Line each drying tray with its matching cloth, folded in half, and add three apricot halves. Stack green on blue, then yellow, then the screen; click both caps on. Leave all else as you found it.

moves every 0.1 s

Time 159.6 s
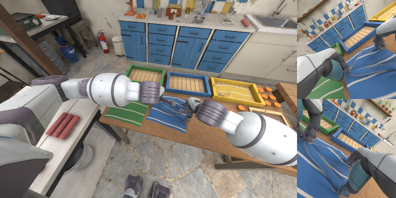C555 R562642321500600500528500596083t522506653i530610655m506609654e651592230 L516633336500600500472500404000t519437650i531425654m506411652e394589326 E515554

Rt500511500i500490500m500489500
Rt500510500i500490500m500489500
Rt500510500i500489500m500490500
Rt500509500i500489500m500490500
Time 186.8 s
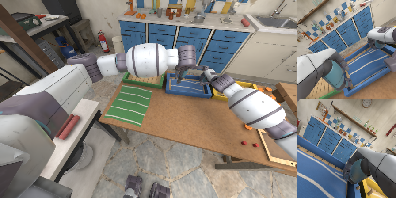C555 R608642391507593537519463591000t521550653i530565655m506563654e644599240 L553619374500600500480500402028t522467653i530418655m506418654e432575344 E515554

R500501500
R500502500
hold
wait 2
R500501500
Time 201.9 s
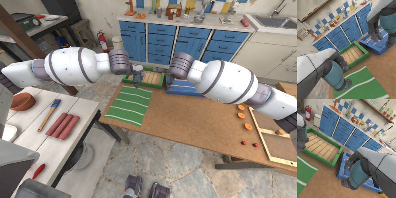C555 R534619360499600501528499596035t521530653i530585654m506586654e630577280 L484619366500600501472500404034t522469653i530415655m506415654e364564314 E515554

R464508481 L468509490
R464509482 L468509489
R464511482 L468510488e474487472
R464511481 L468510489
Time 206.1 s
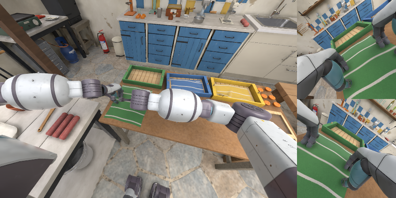C555 R495646340499600500528500596034t522531653i530585655m506586654e601598291 L449646354500600500472500404034t522469653i530415654m506415654e340555284 E515554

R500502500500499499500 L500503500500499500500
hold
R501502501500500500500t500499500i500501500 L500502499
hold
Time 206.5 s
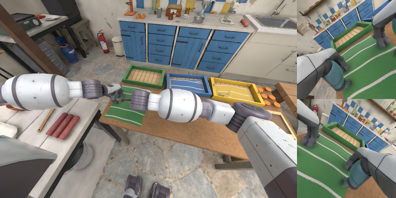C555 R495646340500600500527500596034t522531653i529585655m506586654e601598291 L449646354501600501472501404034t521469653i530415655m506415654e340555284 E515554

hold
R500502500 L500503500
hold
Rt499499500
Ri501501500
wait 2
Rt499502500i500497500m500498500 Lt500498500i500502500m500502500
Rt500505500i500495500m500496500 Lt500495500i500504500m500505500
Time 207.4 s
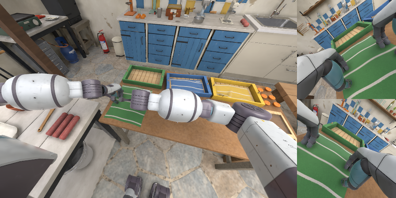C555 R495646340499600500528500596033t522531653i530585655m506584654e601598291 L449646354501600501472501404033t521470653i530415655m506416654e340555284 E515554

Ri500494500m500496500 L500502500i500505500
R500503500t500506500i500493500m500496501 Lt500495500i500505500m500505500
Ri500493499m500496500 Lt500496500i500506500m500505500
Rt500507500i500493500m500495500 L499503499t500497500i500507499m500505500
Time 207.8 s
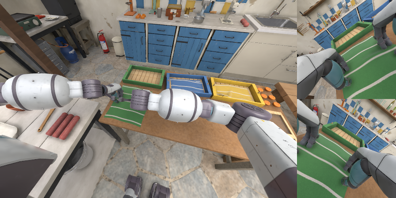C555 R495646340499600500527500596024t521534654i530577655m506579655e601598291 L449646354501600501472501404023t522464653i530419655m506423654e340555284 E515554

R501502501t500508500i500494500m500494500 Lt500496500i500508499m500505500
Rt500508499i500494500m500495500 Lt500496500i500507499m500505500
Rt500510499i500493500m500495500 Lt500496500i500506500m500505500
Rt500510499i500493500m500494500 Lt500496500i500504500m500505500
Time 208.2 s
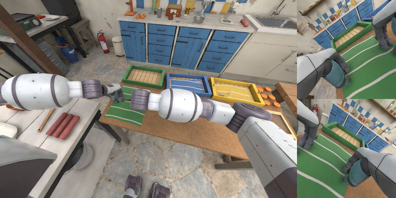C555 R495646340499600500527500596013t521538655i530570655m506573655e601598291 L449646354500600500472500404012t522461653i530427655m506429655e340555284 E515554

Ri500493500m500494500 Lt500495500i500505500m500505500
Rt500511499i500492499m500494500 Lt500494500i500505500m500505500
Rt500505498m500494499 Lt500493500i500505500m500505500
Ri499495498m500494499 Lt500492499i500506500m500505500
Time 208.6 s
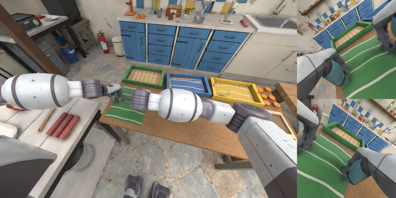C555 R495646340499600500527500596002t521542654i530562655m506566655e601598291 L449646354500600500472500404004t522458655i530433655m506435655e340555284 E515554

Rm500494499 L500502502t500491499i500506500m500505500
Rt501511497i499495498m500499499 Lt500490498i500506499
Rt502522494i500491497m500497498 Lt500491499
Rt503531489i499487494m500495496 Lt500495498m500501499
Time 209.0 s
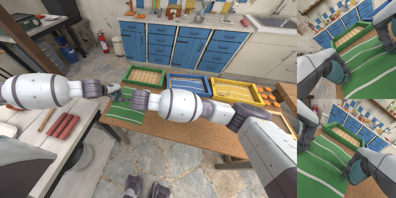C555 R495646340500600500528500596000t520546653i530558653m506563653e601598291 L449646354500600500472500404000t522453654i530438655m506439655e340555284 E515554

Rt504530489i499485493m501494497 Lt501485495i500509497m500505498
L499503501t502475490i499517493m501508496
Rt504527489 Lt503470488i498520491m501509496
R500502500m500492496
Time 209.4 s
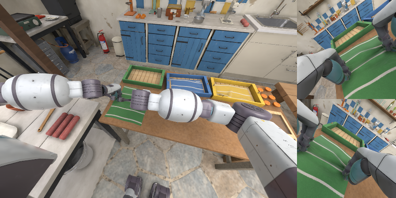C555 R495646340500600500527500596000t520548653i529558653m506563654e601598291 L449646354500600500472500404000t521450653i532440654m507444653e340555284 E515554

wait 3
R500503500
hold
hold
R500502501
L500503501
hold
L500502501
hold
hold
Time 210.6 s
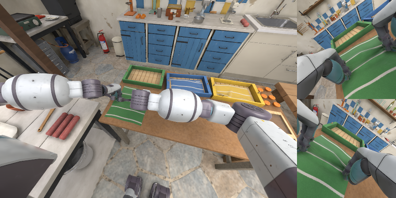C555 R495646340500600500527500596000t519548653i529558653m505563654e601598291 L449646354500600500472500404000t521449653i532440654m506444653e340555284 E515554

hold
R500503500
hold
R500502500
hold
L500503500
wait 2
L500502501
R500500500 L500501501
R500497500 L500498501
R500494500 L500494501
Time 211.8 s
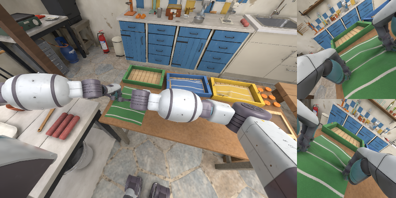C555 R495646340500600500528500596000t519549652i529558653m505563654e601598291 L449646354500600500472500404000t521449653i532440654m506443653e340555284 E515554

R500492500 L500491500
R500490500 L500490500
R500490500500500499500 L500490500
R499491500 L500491501
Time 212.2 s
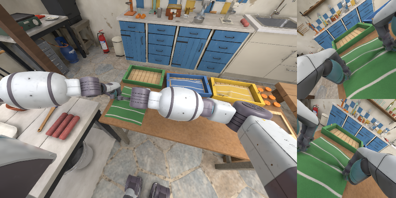C555 R495642340500600500527500596000t519549652i529558653m505563654e601597292 L449642354500600500472500404000t521449653i532439654m506443653e339554283 E515554

R499494500 L500494501
R500497500 L500497500t500501500i497497500m499492501
Li497496500
Lt500497499i498500499m500495501
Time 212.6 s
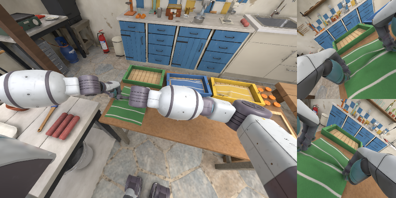C555 R495640340501600500528500596000t519549652i529558653m505563654e601596292 L449640354500600500472500404000t521450653i530436655m506438654e339553283 E515554

Lt502482494i499512495m500504498
Lt502489497i500508497m500503499
Lt501498499i500502499m500499500
Lt501502500i500499500m500497501
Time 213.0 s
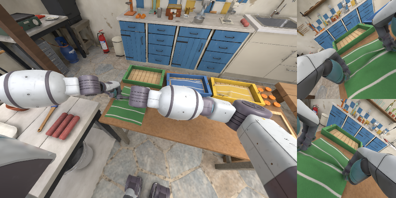C555 R495640340501600500528500596000t519549652i529558653m505563654e601596292 L449640354500600500472500404000t520448653i531435655m506437654e339553283 E515554

R500499500 Lt501512501i500488502m500492501
R500498500 Lt501519501i501482501m500479501
R500496501 Lt500524500i500477500m500475501
R500494501 L500499500t500516500m500483500
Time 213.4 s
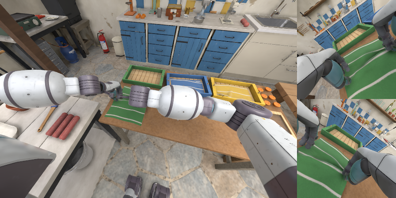C555 R495640340501600500528500596000t519549652i529558653m505563654e601596293 L449640354500600500472500404028t521466654i531418656m506417655e339553283 E515554

R499493500
R499492500e500495504 L500499500i499498499m500498499
R499493500e500495504 L500499500500501501500
R500492501e500495503
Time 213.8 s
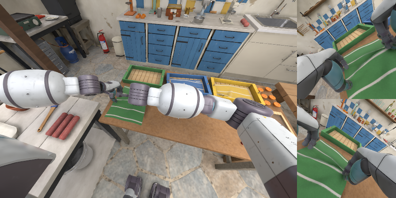C555 R495636340500600500528500596000t519549652i529558653m505563654e601594294 L449640354500600500472500404044t521475653i530410654m505410654e339553283 E515554

R500492500e500497502 L500499500
R500492500500500501500e500497502
R499493500e500497502
R499493501 L500499500
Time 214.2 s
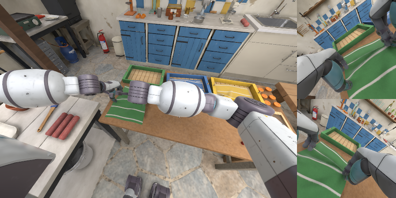C555 R495633340500600500528500596000t519549652i529558653m505563654e601593294 L448639354499600500472500404045t521475653i530410654m505410654e339553283 E515554

R500493501
R500495500
R500496500
L500499500
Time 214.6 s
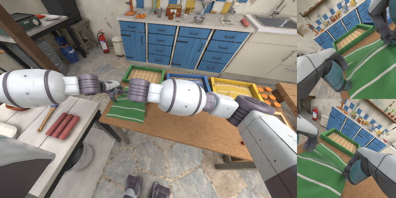C555 R494631340500600500527500596000t519549652i529558653m505563654e601592295 L449639354499600500472500404045t521475653i530410654m505410654e339553283 E515554

hold
hold
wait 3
L500502500
L501504500
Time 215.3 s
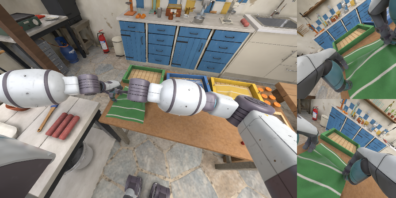C555 R494631340500600500528500596000t519549652i529558653m505563654e600592295 L448639354499600500472500404045t521475653i530410654m505410654e339553283 E515554

L501507499
L502509499
L503511499499499499500
L503511500
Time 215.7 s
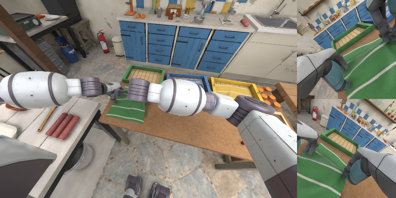C555 R494631340500600500528500596000t519549652i529558653m505563654e600592295 L450643353500600499472500404045t521475653i530410654m505410654e340555284 E515554

L503511500
L503511499
L502510499
L501508499
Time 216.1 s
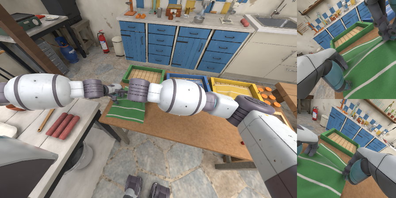C555 R494631341500600500528500596000t519549652i529558653m505563654e600592295 L450646354501600500473500404044t521475653i529410654m505410654e340557285 E515554

L501507499500500500500t501499500
L501504499
L501503499i501500501
Li501500501
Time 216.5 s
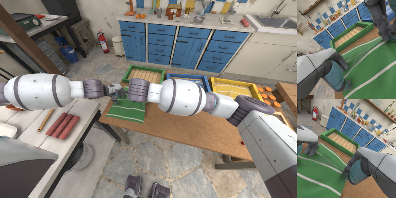C555 R495631340500600500528500596000t519549652i529558653m505563654e601592295 L450646353501600500473500404044t521475653i529410654m505410654e341557285 E515554

L501502499
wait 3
Li501499500
hold
hold
Lt500497500i500503500m500502500
Lt500495500i500505500m500504500
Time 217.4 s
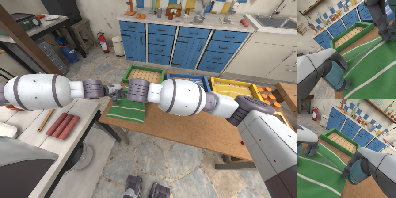C555 R494631340500600500528500596000t519549652i529558653m505563654e601592295 L450646353501600500473500404043t521474653i530410655m506411654e340557285 E515554

Lt500494500m500504500
Lt500494500i500506500m500504500
L500502500t500494500i500506500m500504501
Lt501494500i500506500m500504501
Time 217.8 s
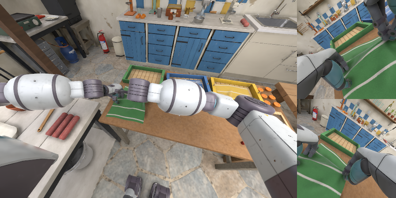C555 R494631340500600500528500596000t519549652i529558653m505563654e600592295 L451646353501600500473500404032t521468654i530415655m506416655e340557285 E515554

L500502500t501494499i500507499m500505500
Lt500494500i500507500m500506500
Lt500495500i500506500m500501500
Lt500496500i500505500
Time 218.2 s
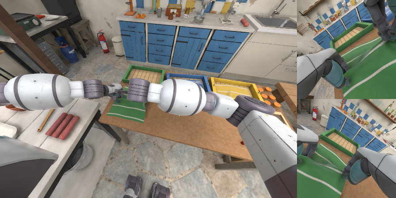C555 R494631340500600500528500596000t519549652i529558653m505563654e600592295 L451645353500600500472501404021t521463654i530424655m505418655e340557285 E515554

Lt500494499i500506499m500500499
Li500506500
Lt500494500i500505500
Li500505500
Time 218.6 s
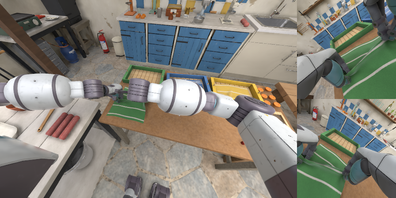C555 R494631340500600500528500596000t519549652i529558653m505563654e600592295 L451646353500600500473500404015t521460654i530430655m506418654e340557285 E515554

Lt500497499i500507499
Lt500499499i500506500
Li500506499
Lt500497499i500505499
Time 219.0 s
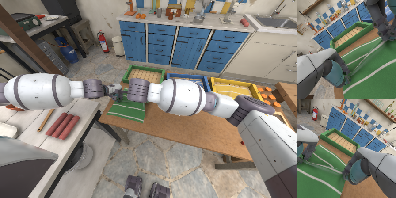C555 R494631340500600500528500596000t519549652i529558653m505563654e600592295 L451646353501600500473500404012t521460653i530436655m506418654e340557285 E515554

Lt501487497i500507497m500504499
Lt502477492i499512494m501507498
Lt503472489i499515492m501509497
Li499517492
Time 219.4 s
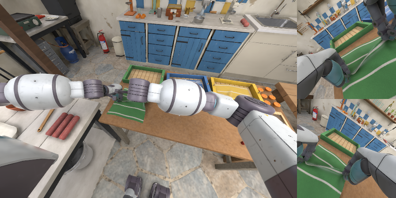C555 R494631340500600500528500596000t519549652i529558653m505563654e600592295 L451646353500600500473500404003t521455652i531437654m506426652e341557285 E515554

L500502501
Lt503475490
hold
Lm500503499
Lt503475490
Li495517493
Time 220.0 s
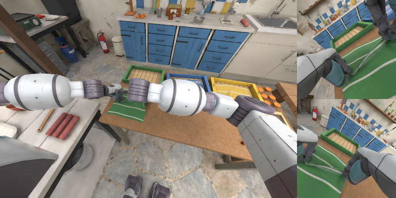C555 R494631340500600500528500596000t519549652i529558653m505563654e601592295 L450646353500600500473500404002t522454652i534438654m506426652e341557285 E515554

hold
Lt503474490
Lm500503499
hold
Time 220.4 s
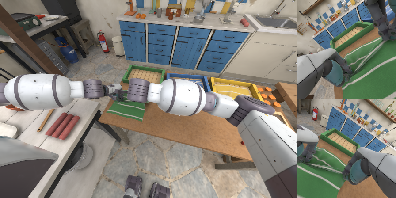C555 R494631340500600500527500596000t519549652i529558653m505563654e600592295 L451646353501600500473500404000t520450651i537440654m506426652e341557285 E515554

Lm500504499
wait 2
L500502499t505478491
hold
Lm500505498
hold
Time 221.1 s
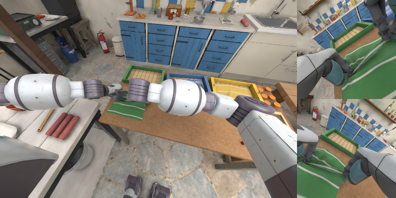C555 R494631340500600500527500596000t518549652i529558653m505562654e600592295 L451646353501600500473500404000t519448651i537441654m506426653e341557285 E515554

hold
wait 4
L500501499
L500499499
R500499500 L500495499
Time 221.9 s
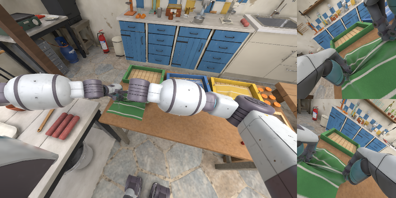C555 R494631340500600500527500596000t518549652i529558653m505562654e600592295 L451645353501600500473500404000t518446650i537441654m506426652e340557285 E515554

R500498500 L499490500i491515494
L498485500
R501498500 L498484500
R501498500 L498484500t507480492i493517492m500505499
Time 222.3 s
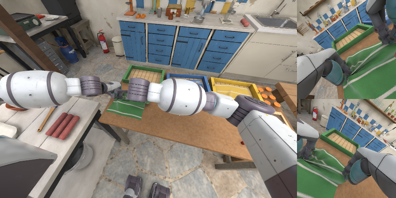C555 R494630340500600500527500596000t518549652i529558653m505562653e600592295 L450640353500600500473500404000t517446650i535439654m506426652e340555284 E515554

R501498500 L498484501i494518492
R500498500 L499483501500501501500
R501498500 L499483501
R501498500500501499500 L498485500i499521491
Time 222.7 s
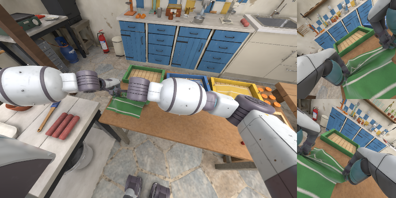C555 R494629340499600500527500596000t518549652i529558653m505562654e600592295 L450633353500600500472500404000t512446650i528437655m506426653e339552283 E515554

L498487500
R501499500 L498490500
L499494501t510479492m500506497
hold
